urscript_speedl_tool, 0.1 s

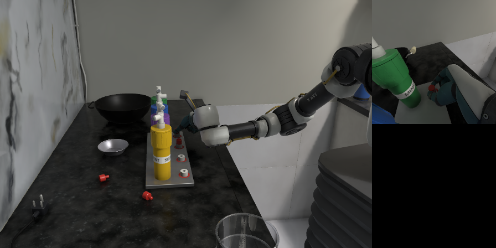R -31 458 1083, -67 67 33, 40 -5 91, 5, tips 16 33 124, 16 62 125, 7 45 63, -10 43 56, -22 42 51. Base. Camera 503, 0 37 93, 100 0 0

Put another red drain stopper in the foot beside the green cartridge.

speedl(in_tool([-0.004, -0.021, 0.005, 0.04, 0.00, 0.04]), a=5)
rq_move(255)
set_thumb([0.000, 0.000, 0.000])
set_index([0.000, 0.000, 0.000])
set_middle([0.000, 0.000, 0.000])
set_ring([0.000, 0.000, 0.000])
set_little([0.000, 0.000, 0.000])
set_base([0.000, 0.000, 0.00])
